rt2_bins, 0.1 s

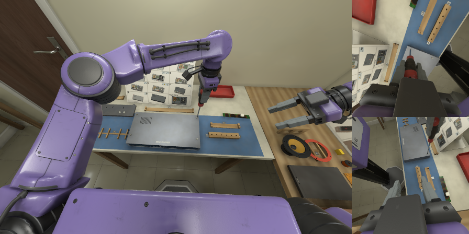R 362 -332 259, 2 71 -71, 100 -3 0, 55. L 496 -103 211, 0 0 -100, -99 -17 0, 30. Base. Head 2 55. Camera 122 2 590, 57 2 -82, 4 -100 0

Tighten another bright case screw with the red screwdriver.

0 128 128 128 128 128 128 105 129 128 128 128 128 174 199 128 128 128 128 128
